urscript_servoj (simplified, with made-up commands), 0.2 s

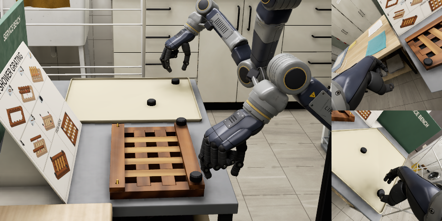R joints 82 24 -13 95 42 -102 -57, 305 -525 951, 0 1 -100, 100 5 0, 39, tips 15 20 124, 24 74 125, 6 74 125, -10 40 66, -21 39 59. L joints 79 34 -63 122 36 -94 6, 420 310 1023, 0 0 -100, -100 0 0, 25, tips 14 -19 125, 15 -75 126, 7 -44 74, -10 -40 66, -21 -39 60. Torso joints 657. Base. Camera 733 1140 1545, -21 -89 -41, -98 22 2
right: servoj([1.4247, 0.4260, -0.2245, 1.6624, 0.7246, -1.7850, -0.9941])
right: rq_move(151)
right: set_thumb([0.015, 0.020, 0.124])
right: set_index([0.024, 0.074, 0.125])
right: set_middle([0.006, 0.074, 0.125])
right: set_ring([-0.010, 0.040, 0.066])
right: set_little([-0.021, 0.039, 0.059])
left: servoj([1.3868, 0.5885, -1.0952, 2.1230, 0.6286, -1.6413, 0.1054])
left: rq_move(189)
left: set_thumb([0.014, -0.019, 0.125])
left: set_index([0.015, -0.075, 0.126])
left: set_middle([0.007, -0.044, 0.074])
left: set_ring([-0.010, -0.040, 0.066])
left: set_little([-0.021, -0.039, 0.060])
set_torso([0.657])
set_base([0.000, 0.000, 0.0000])

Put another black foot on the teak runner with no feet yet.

right: servoj([1.4329, 0.4339, -0.2192, 1.6001, 0.7090, -1.7409, -1.0346])
right: set_little([-0.021, 0.039, 0.058])
left: rq_move(190)
left: set_thumb([0.015, -0.020, 0.125])
left: set_middle([0.007, -0.043, 0.074])
left: set_little([-0.021, -0.039, 0.059])
